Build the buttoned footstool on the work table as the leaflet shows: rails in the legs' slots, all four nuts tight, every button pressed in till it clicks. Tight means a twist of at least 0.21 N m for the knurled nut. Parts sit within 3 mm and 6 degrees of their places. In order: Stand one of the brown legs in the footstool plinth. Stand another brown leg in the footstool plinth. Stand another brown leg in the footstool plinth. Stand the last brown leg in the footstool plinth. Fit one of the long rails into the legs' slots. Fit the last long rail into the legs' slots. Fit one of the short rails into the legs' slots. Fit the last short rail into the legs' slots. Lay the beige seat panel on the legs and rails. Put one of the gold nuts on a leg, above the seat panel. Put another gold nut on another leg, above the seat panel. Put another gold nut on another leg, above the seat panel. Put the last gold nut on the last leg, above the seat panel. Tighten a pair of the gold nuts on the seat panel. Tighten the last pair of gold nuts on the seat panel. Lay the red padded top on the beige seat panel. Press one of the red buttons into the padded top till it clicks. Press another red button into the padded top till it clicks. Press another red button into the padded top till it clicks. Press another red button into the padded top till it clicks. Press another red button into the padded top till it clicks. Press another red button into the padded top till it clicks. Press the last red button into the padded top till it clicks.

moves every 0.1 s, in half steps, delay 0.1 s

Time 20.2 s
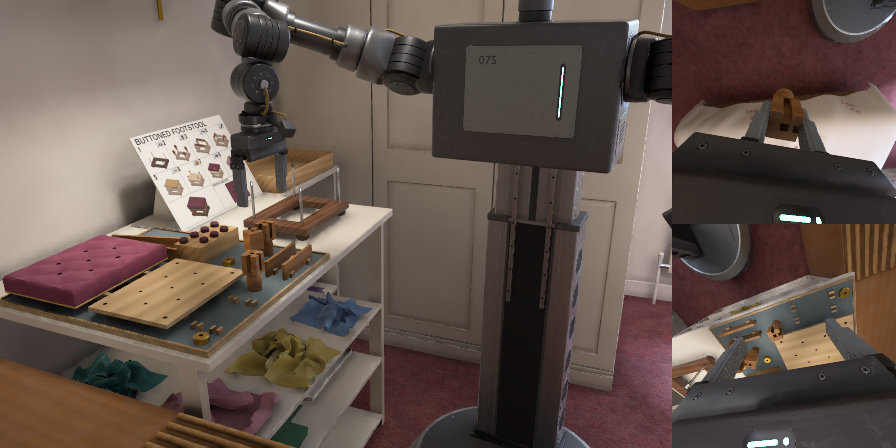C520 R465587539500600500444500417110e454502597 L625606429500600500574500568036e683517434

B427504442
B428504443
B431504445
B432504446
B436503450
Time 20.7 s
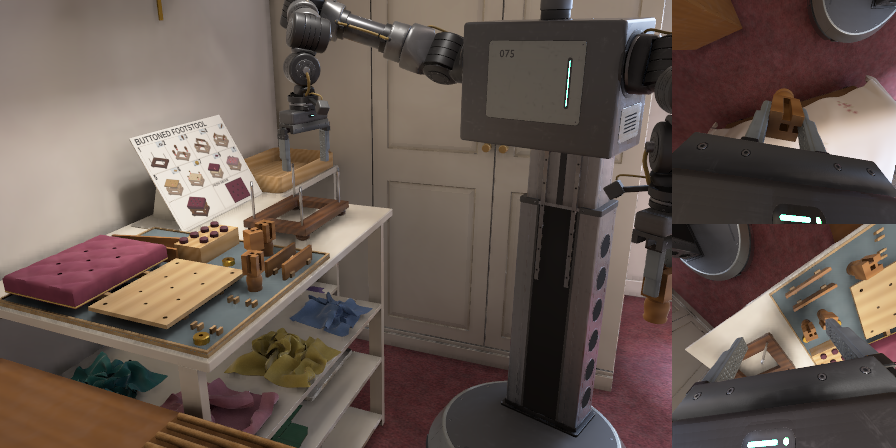C520 R485587600500600500427500431110e487502659 L618606458500600500586500550036e675517451

B441503454
B445503456
B450503461
B456502467
R499500496 L500500497 B462502472
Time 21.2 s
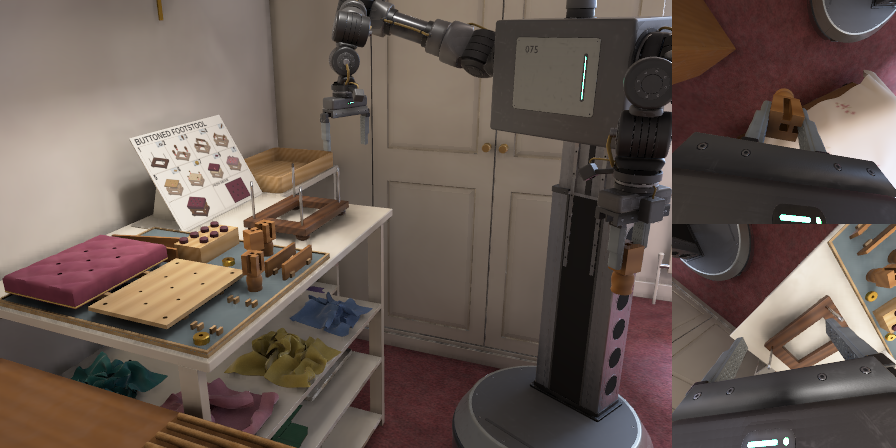C520 R509587642500600500417500444110e519502699 L618606481500600500593500536036e672517465

B469501476
B475501482
L500502497 B483501488
R498502497 B490501493
B497501495
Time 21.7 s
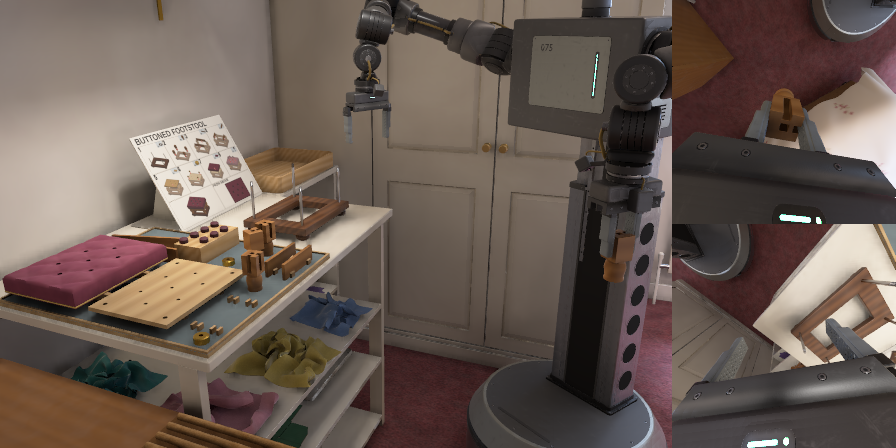C520 R521587657500600500414500449110e534502714 L620606490500600500595500530036e673517470

B504501489
B511500477
L494500499 B517500462
R496502505 L492500503 B522500450
B527499440
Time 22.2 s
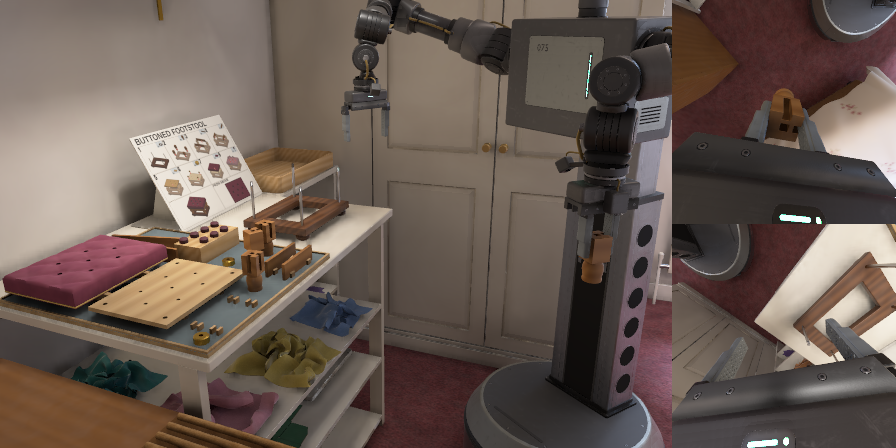C520 R518587666500600500410500456110e536502721 L603606490500600500598500522036e654517467

B531498431
B534498424
L498500501 B537497420
R500500503 B539497416
L497498502 B539497415
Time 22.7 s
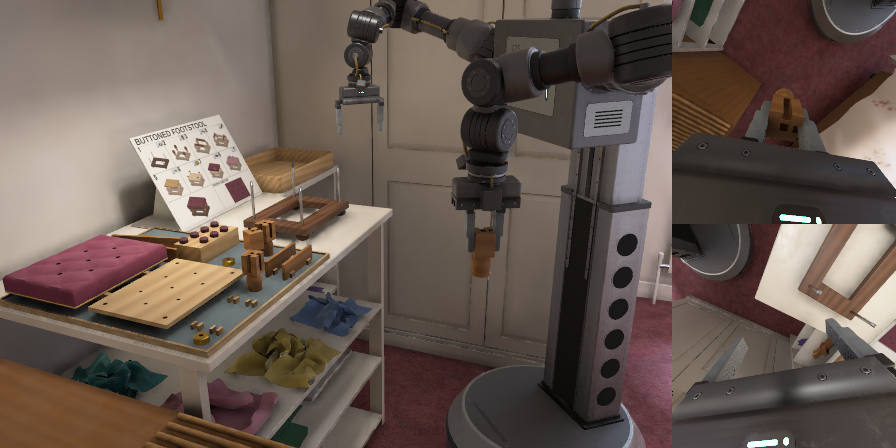C520 R516586695500600500402500481110e548502744 L552606503500600501600500496036e596517467

B538497417
B537496420
B535497424
L503498500 B532497434
B528498443
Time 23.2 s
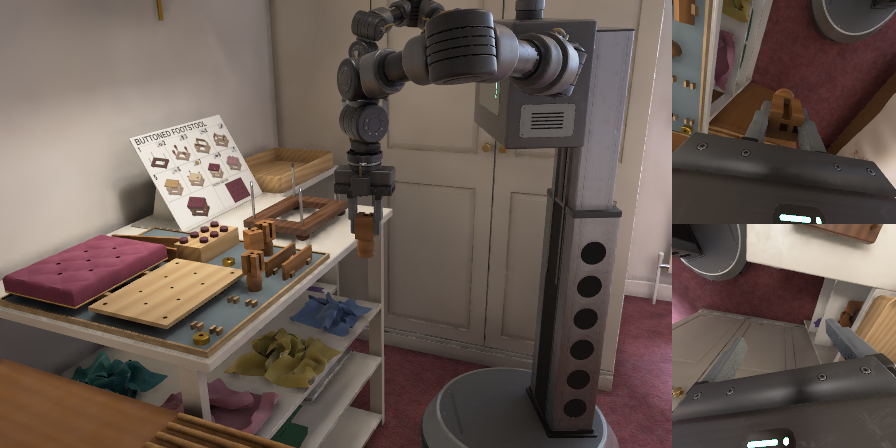C520 R522587723500600500400500506110e564502760 L508606528500600500596500471036e547517481

L503498498 B523498453
R502498496 B517498465
L505498497 B511499478
R502498496 B505499492
L505500494
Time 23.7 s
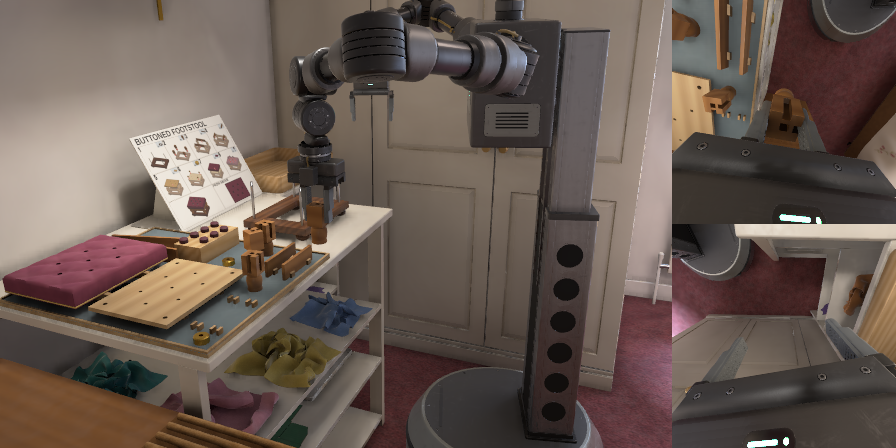C520 R528587737500600500402500520110e576502769 L488606546500600500591500458036e516517496

L504500495e501492502 B501499500
Le500492503 B502499497
B502499495
B503499493
B504499492
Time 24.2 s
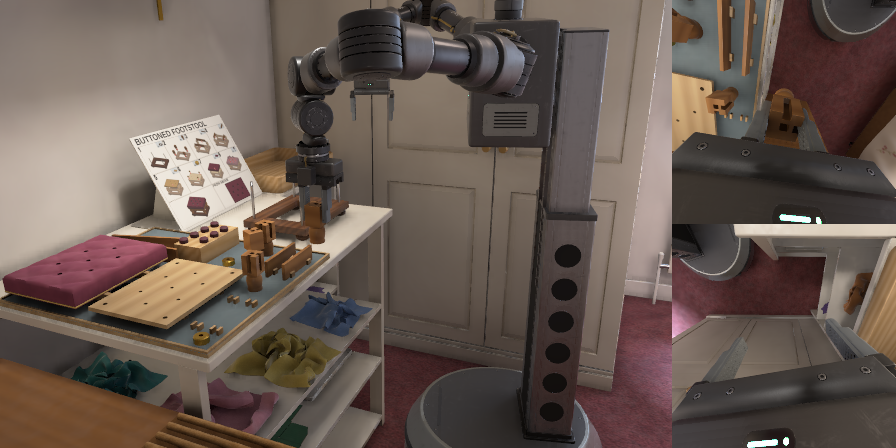C520 R528587738500600500402500521110e577501770 L486606548500600500590500457036e513516497

B505499491
B505499490
B506499488
B506499487
B507499487
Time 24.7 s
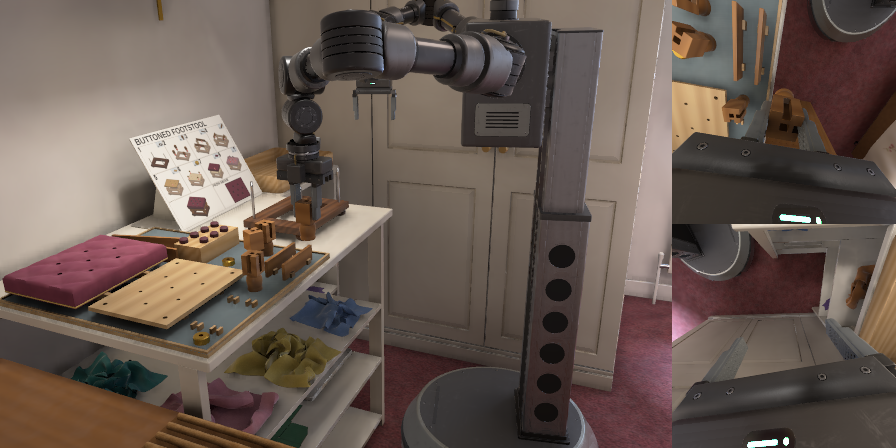C520 R530587742500600500403500525110e581501772 L480606554500600500588500453036e505516502

B507499486
B508499485
B508499484
B509499484
B509499483
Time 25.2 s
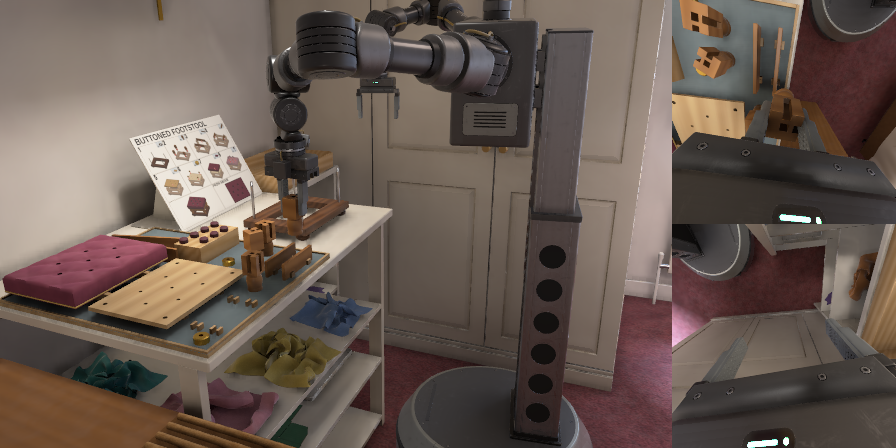C520 R533587747500600500405500530110e584501774 L473606562500600500586500449036e496516508

B509499483
B508499483
B508499483
B509499483
B509499483
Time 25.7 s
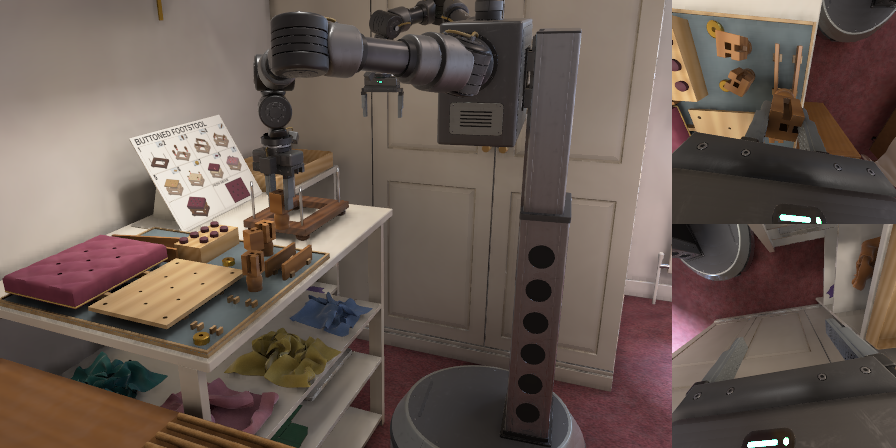C520 R538587754500600500407500537110e591501777 L465606573500600500582500442036e482516519

R498500501 B508499484
B508499484
B508499484
B507499485
B506499487
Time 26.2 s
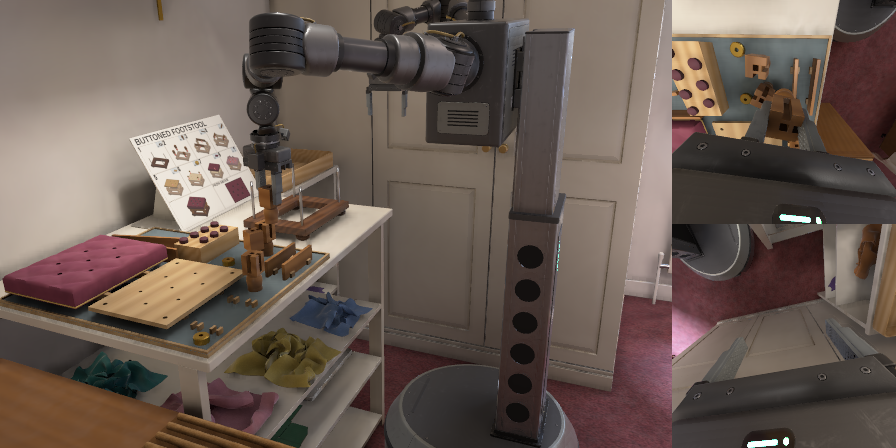C520 R542587759500600500410500543110e597501779 L458606583500600500578500438036e472516528

B506499486
B506499487
B506499489
B505499491
B504499492
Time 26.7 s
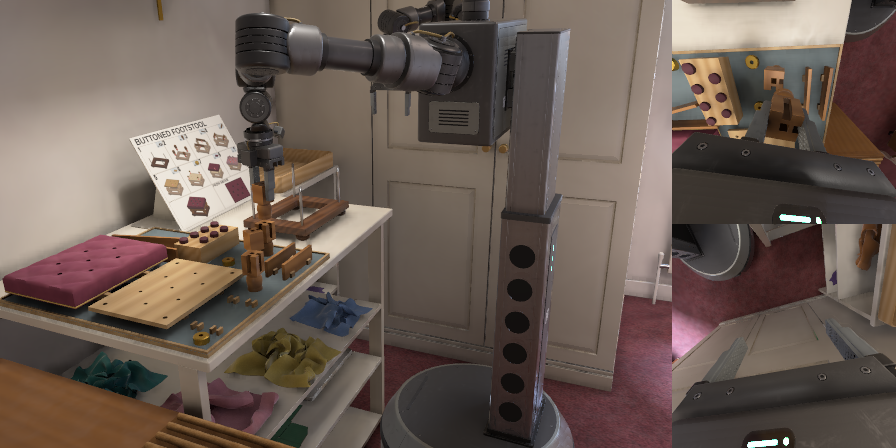C520 R545587763500600500412500547110e600501780 L454606591500600500575500434036e465516535

B503499493
B502499494
B501499495
hold
hold
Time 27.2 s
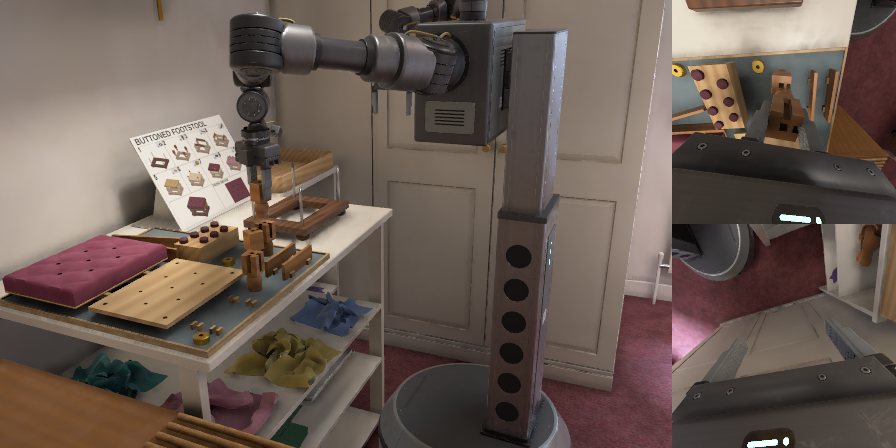C520 R546587764500600500412500548110e602501781 L452606594500600500574500433036e463516538

hold
B500500500
hold
hold
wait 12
L502498510500504500500
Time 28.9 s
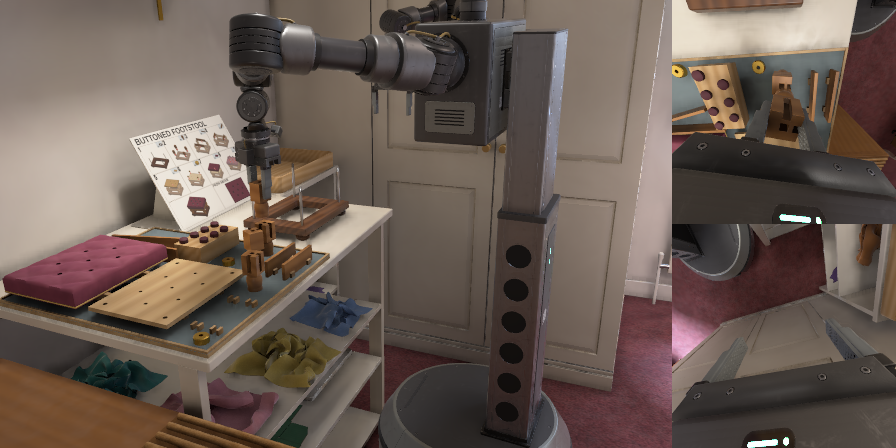C520 R546587764500600500412500548110e602501781 L452606594500600500574500433036e463516538

L503496522500508500500
L506492540500514500500
L509488557500522500500
L513484577500528500500e480478573
L515482590500532500500e482462593
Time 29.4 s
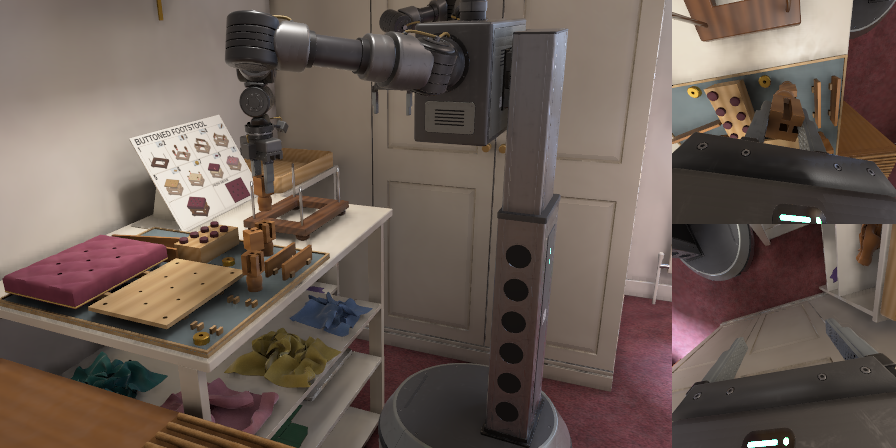C520 R546587764500600500412500548110e602501781 L454605603500600500565500424036e460515545

L515480597500536500500e487460602
L516480599500538500500e490470597
L516480599502538499500e495480594
L514482600502538499500e500482598
L514482600500538500500
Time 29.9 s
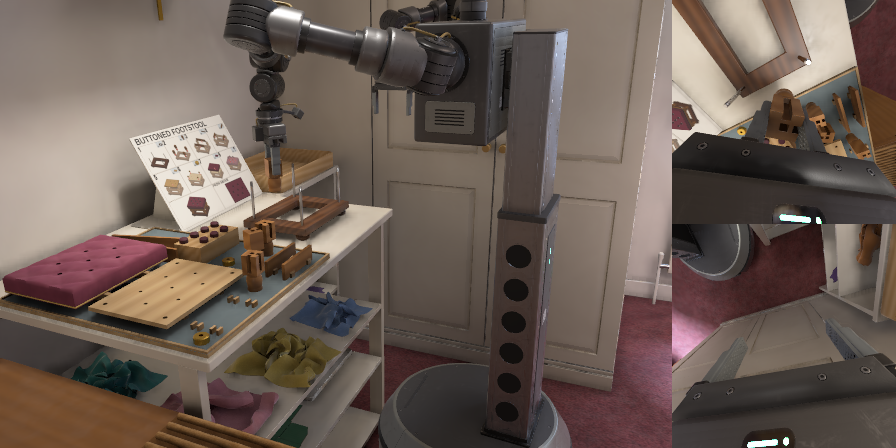C520 R546587764500600500412500548110e602501781 L458599632501600500533500406036e457506576

L517480601501538502500
L517480601501536502500
L517480601500536500500
L515480602500538500500
L514480600503538500500
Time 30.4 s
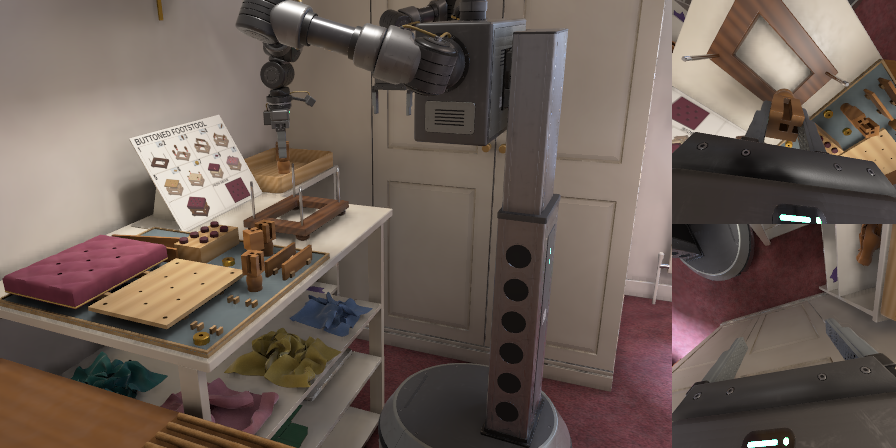C520 R546587764500600500412500548110e602501781 L462595656501600499503499400036e460503597

L514480600503536500500e540484592
L516482599500536500500
L515484594500536500500
L514490586501532502500
L510496574501528502500
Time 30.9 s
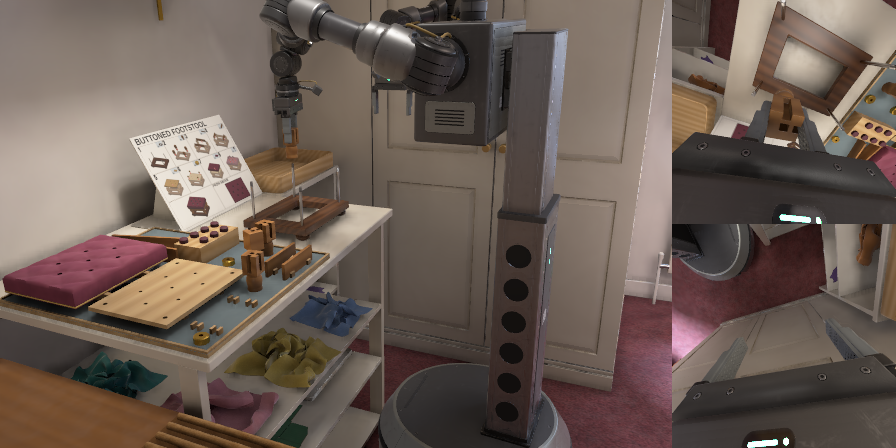C520 R546587764500600500412500548110e602501781 L466590684501600499467500406036e474501626

L508500556501522502500
L505502535503514500500
L503504522502508499500
hold
hold
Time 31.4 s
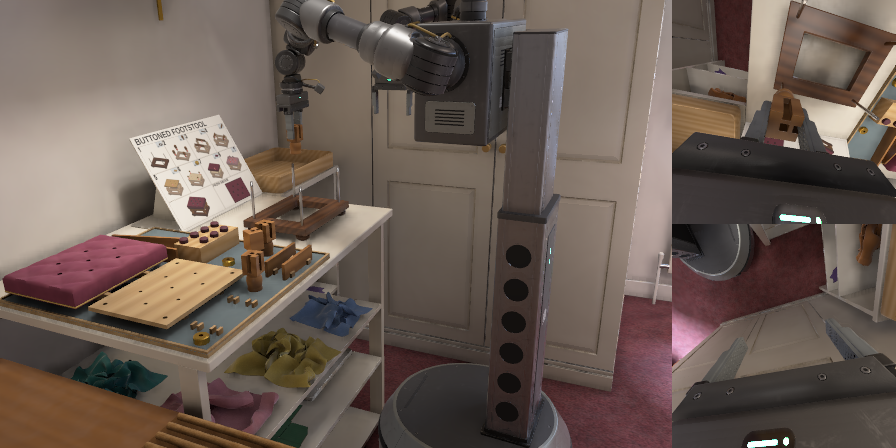C520 R546587764500600500412500548110e602501781 L468591694501600500456500410036e480503635

hold
hold
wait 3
L492512503
L486524508
L486530508
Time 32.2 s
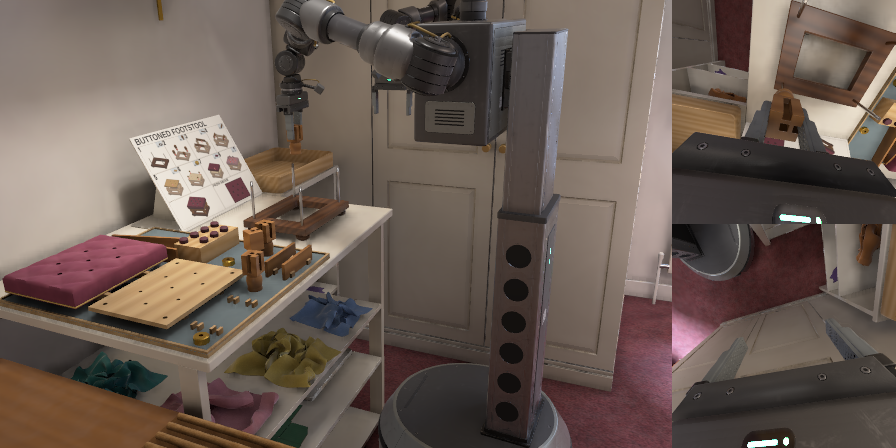C520 R546587764500600500412500548110e602501781 L467591694501600500456500410036e480503635

L487528506
L493524505
L498520501
L500514500
L500512497
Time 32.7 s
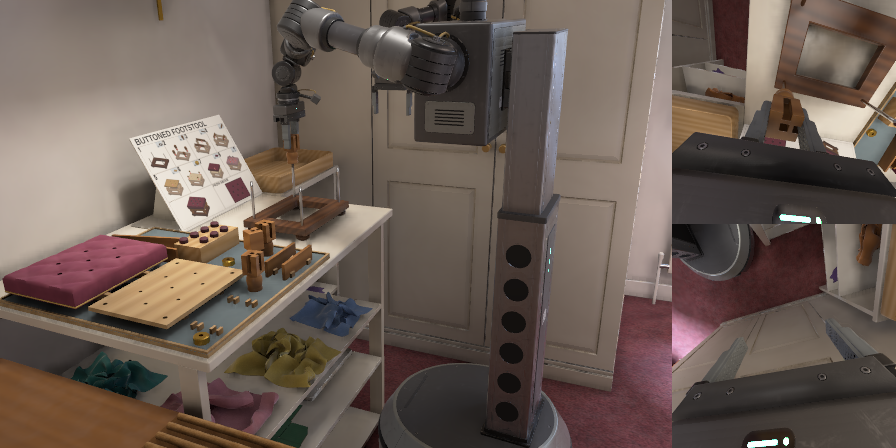C520 R546587764500600500412500548110e602501781 L464599695501600500456500410036e480509638

L500508497
hold
hold
hold
L500518500
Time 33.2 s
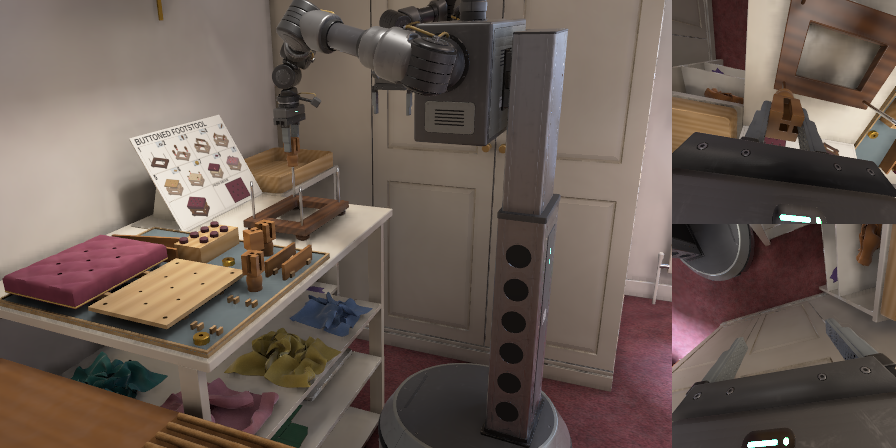C520 R546587764500600500412500548110e602501781 L464600695501600500456500410036e479510637

L500540500
L500562500
L500572500
L500578500
L500574500
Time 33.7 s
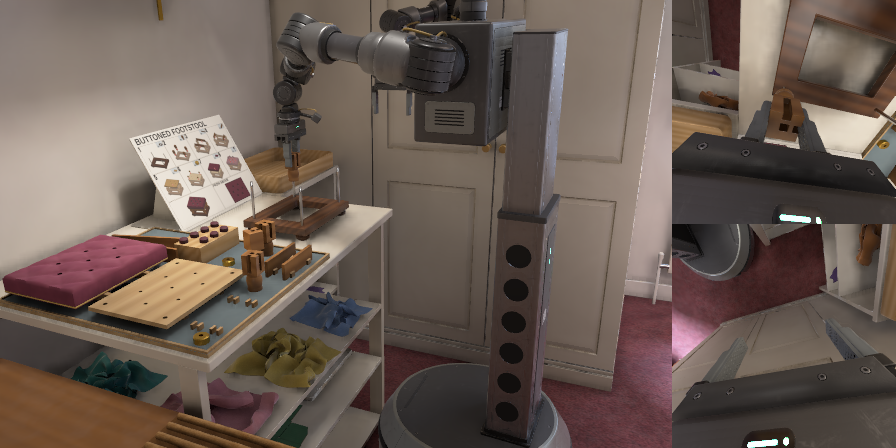C520 R546587764500600500412500548110e602501781 L464614695501600500456500410036e479518639

L501558502
L502538499
L500518500
L500506500
hold
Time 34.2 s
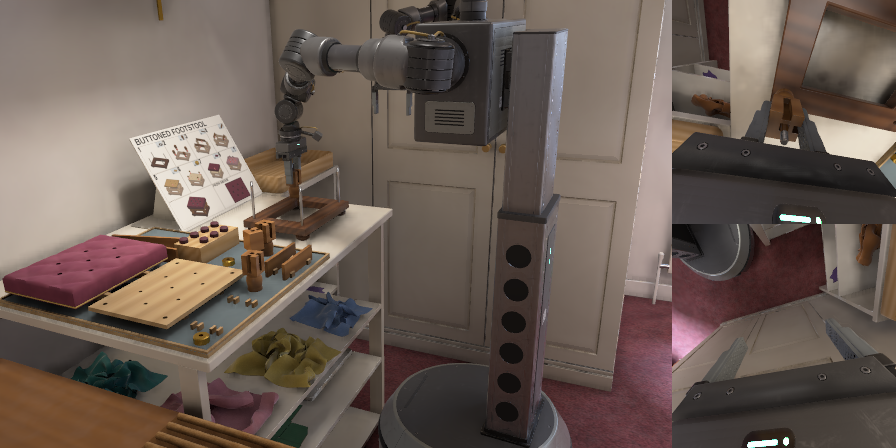C520 R546587764500600500412500548110e602501781 L464625695501600500456500410036e479528641

L502502499498502501517
L500500497
L499500498500500500500
L500498500
hold
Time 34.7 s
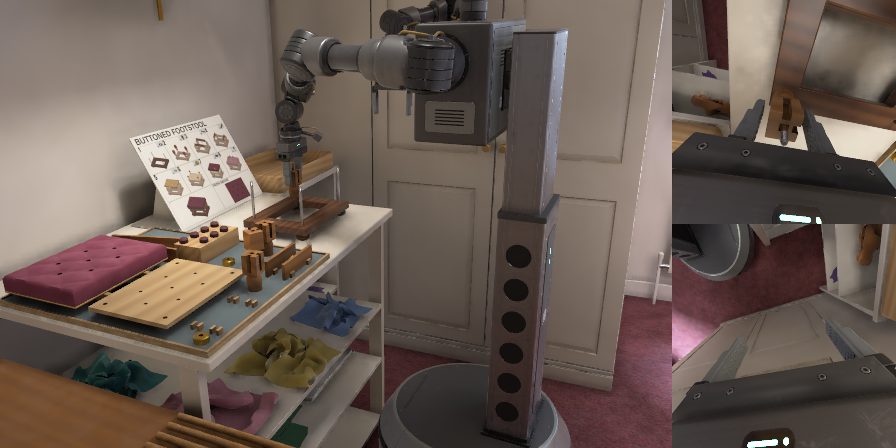C520 R546587764500600500412500548110e602502781 L464625695500600500455500411053e479528641

hold
hold
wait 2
L499492498
L499482498
L500468500
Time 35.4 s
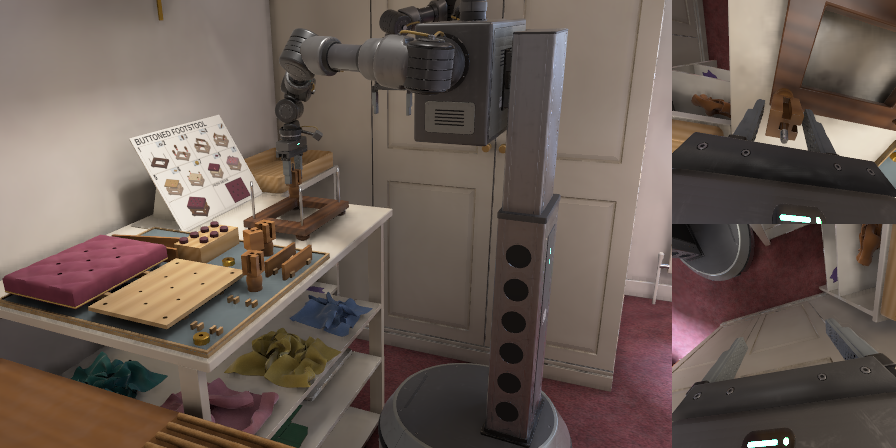C520 R546587764500600500412500548110e602501781 L464623695500600500455500411053e479527641

L500456500
L500444500
L502438499
L502442499
L499450498
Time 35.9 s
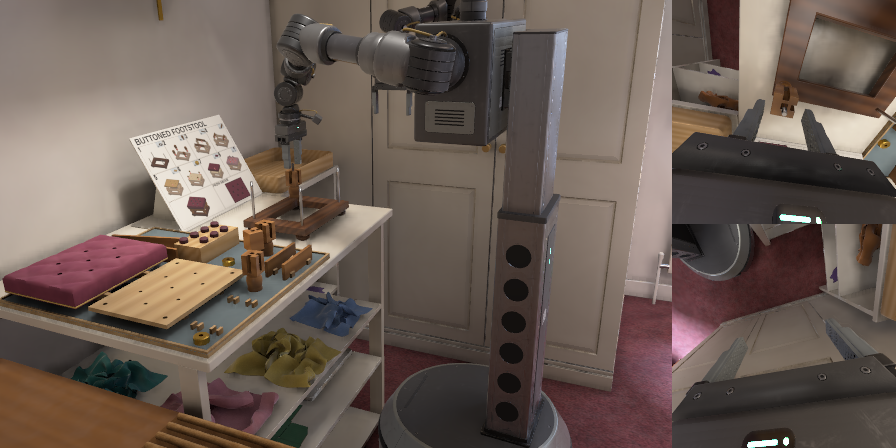C520 R546587764500600500412500548110e602501781 L465610695500600500455500411053e479517639

L500466500
L500480500
hold
hold
hold
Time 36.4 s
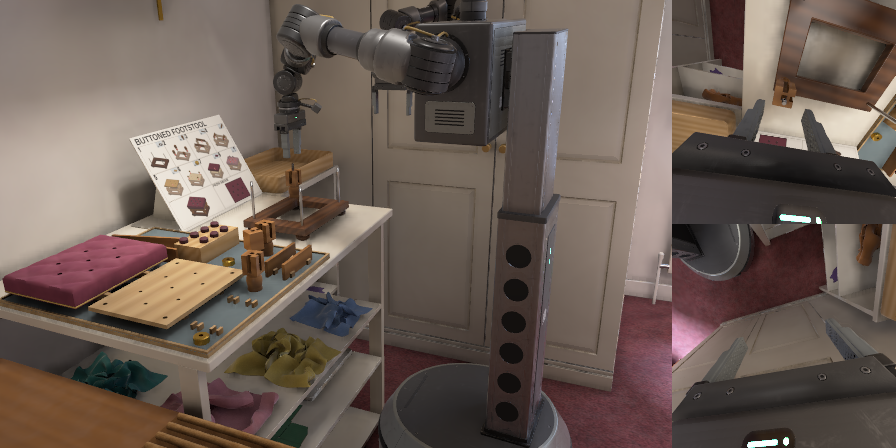C520 R546587764500600500412500548110e602501781 L464605695500600500455500411053e479513638

B500500505
B500500519
B500500536
R495498496 L497500495 B500500544
R494498495 L495500493 B500500541
B500500526
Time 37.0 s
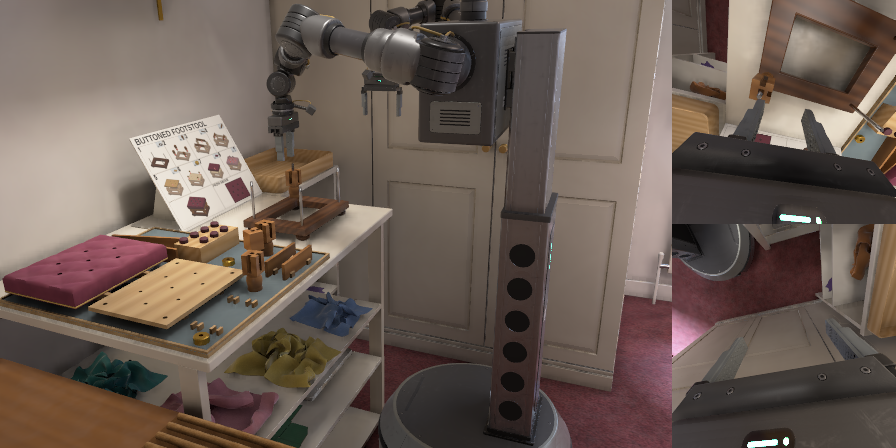C520 R532587759500600500408500539110e584501780 L458605681500600500465500406053e478513625

hold
R509502506 L507498507
hold
R501500502
hold
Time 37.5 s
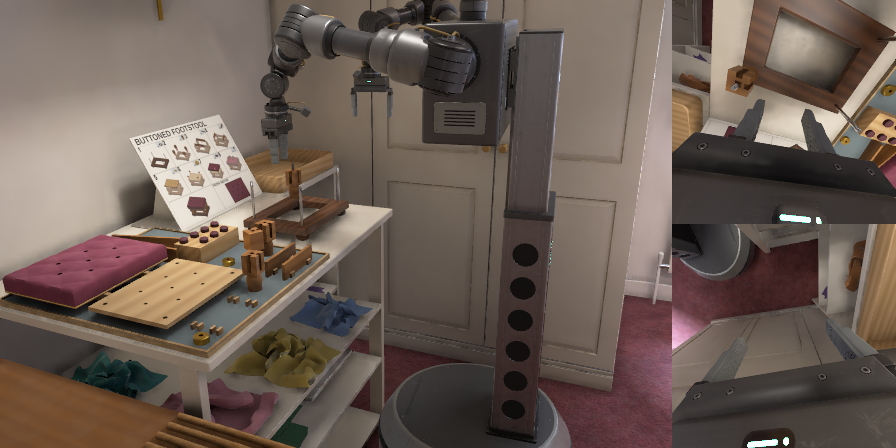C520 R529587757500600500407500536110e581502780 L457604678500600500467500405053e478513623

hold
hold
hold
hold
hold
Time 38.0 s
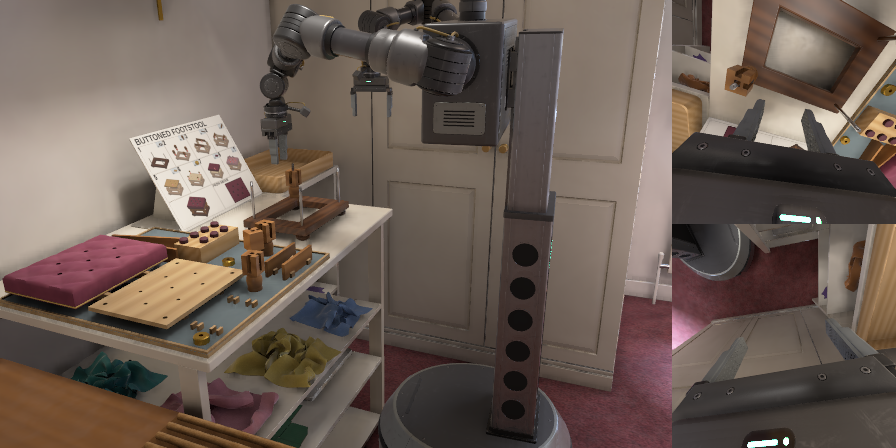C520 R528587757500600500407500536110e582502780 L456605677500600500468500405053e478513623

L499502488500496500507
L498502477500490500500
L497504458500480500500
L497508441500472500500
L498512421500464500500
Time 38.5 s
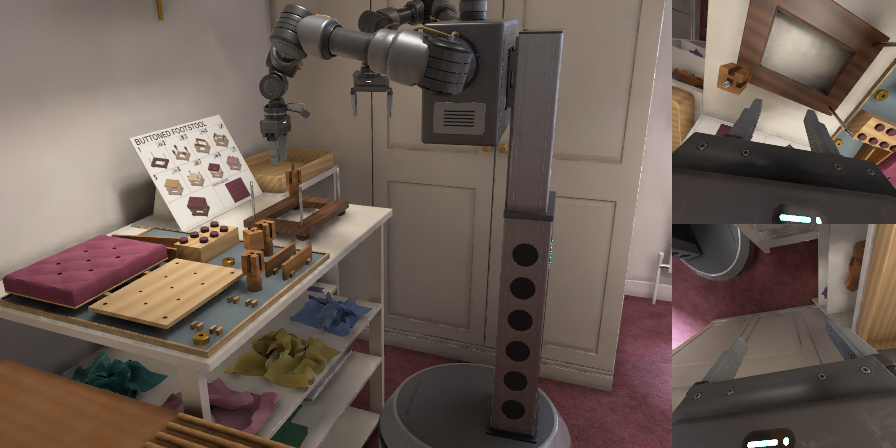C520 R529587757500600500407500536110e582502780 L456605671500600499478500403060e473513614

L496512407500458500500
L496512400502454499500
L495514396500452500500
L495514396500452500500e475506402
L496514397499452498500
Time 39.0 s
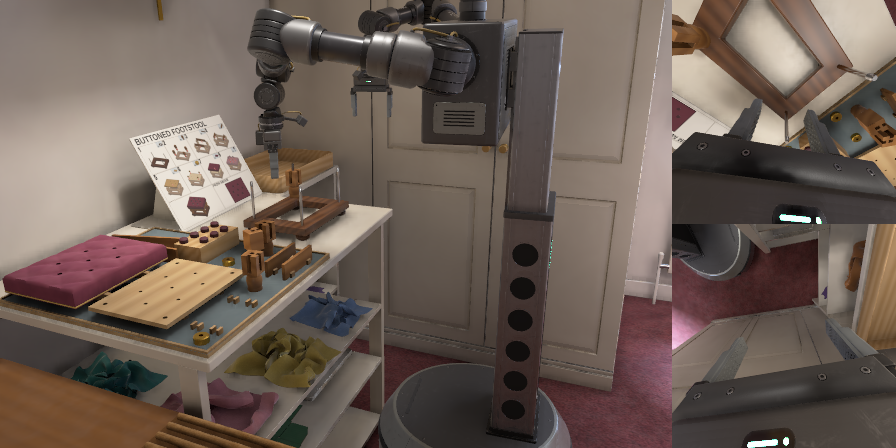C520 R528587757500600500407500536110e582502780 L455609646500600500518500402060e464515588

L497514395499450498500
L497514395500450500500
L495514396500452500500
L495516396500452500500
L496518400499454498500
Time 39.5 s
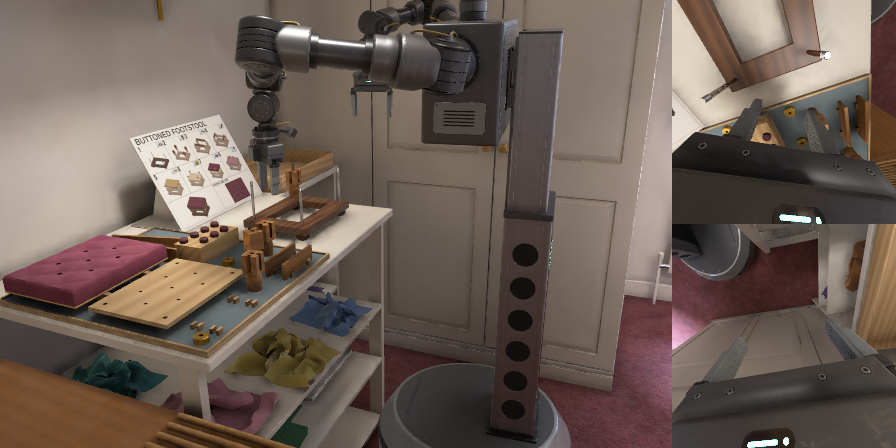C520 R528587757500600500407500536110e582502780 L454613618500600500559501419060e462519560

L497518409499458498500e512512416
L498518428500466500500e513508435
L497518443500474500500
L498516462500484500500
L499510478500490500500
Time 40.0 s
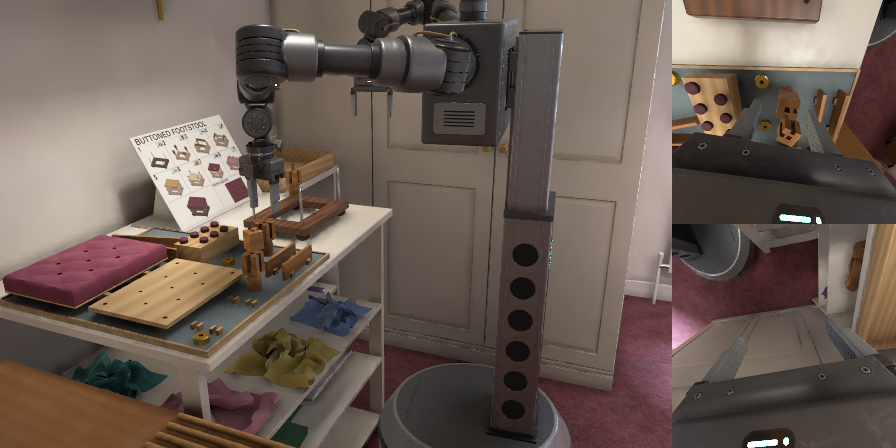C520 R528587757500600500407500536110e582502780 L453617599500600501581500441060e464522546

L500506490
hold
hold
hold
hold
L500516503
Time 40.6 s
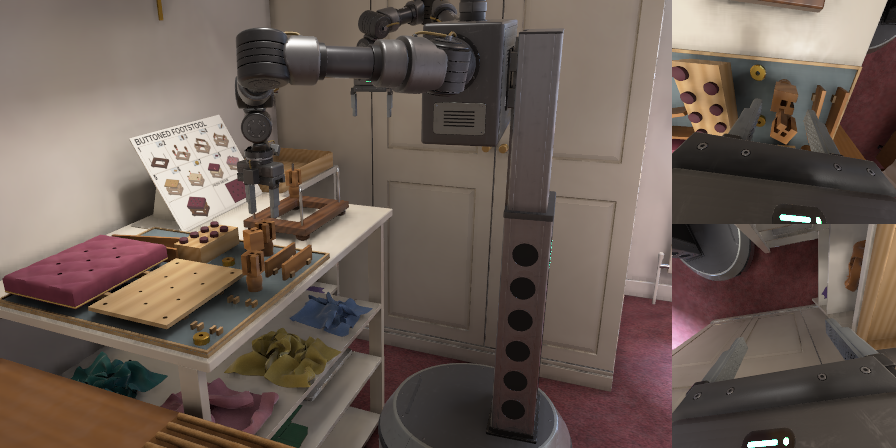C520 R528587757500600500407500536110e582502780 L453619597500600500583500445060e465523543

L501534504
L502548503
L500550500
L500546500
L500536500
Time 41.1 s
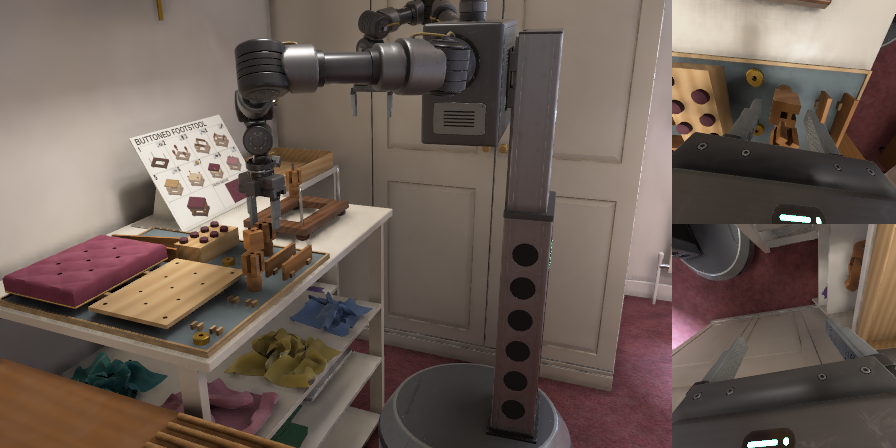C520 R528587757500600500407500536110e582502780 L453628597500600500583500445060e464529545

L502522499498500501500
L500510500498500501469
L500504500500500500500
hold
hold
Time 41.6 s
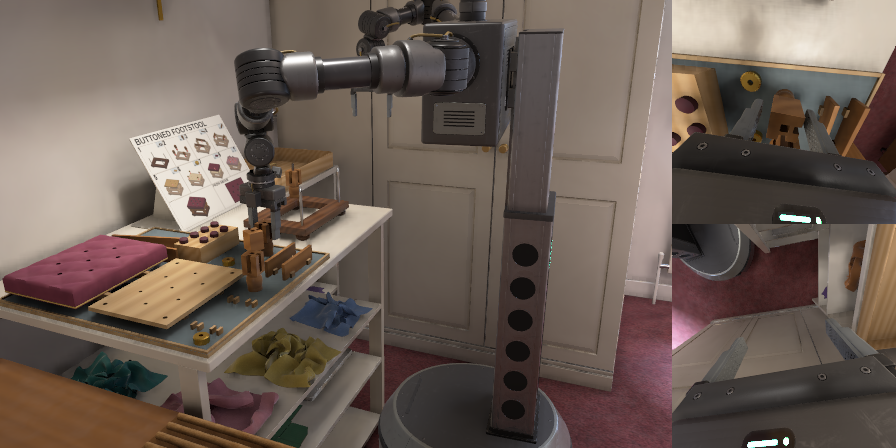C520 R528587757500600500407500536110e582502780 L453633597500600500583500445050e464533546

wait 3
L500500500500500500490
hold
hold
L500484500
L500470500
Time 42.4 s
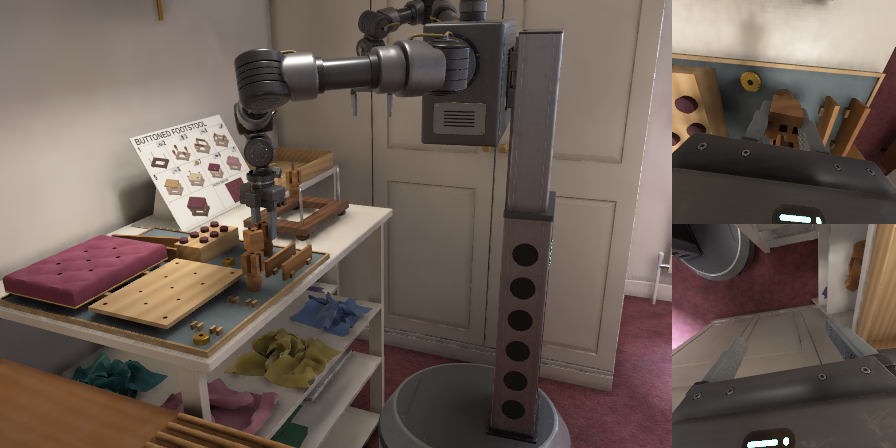C520 R528587757500600500407500536110e582502780 L453633597500600500583500445036e464532546

L500462500e502468499
L502466499e502474499
L503478500e501486502
L500494500
hold
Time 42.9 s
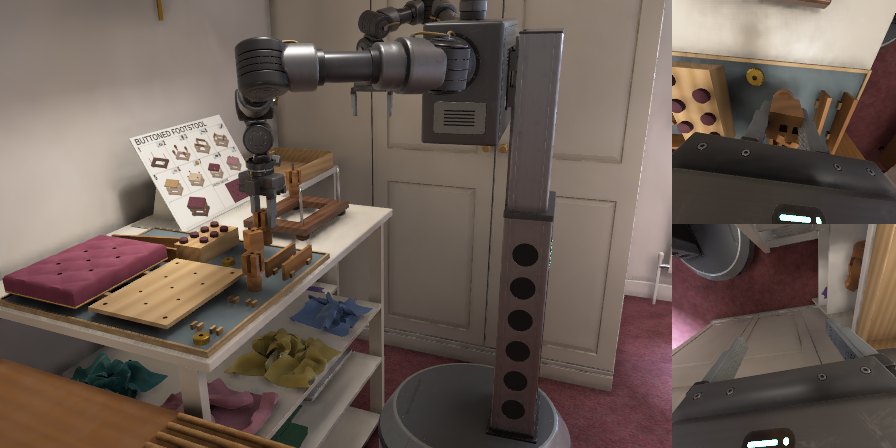C520 R529587757500600500407500536110e581501780 L453626597500600500583500445036e464527545

hold
L505490507500504500500
L510480515500508500500
L517466527500514500500
L525454539500520500500
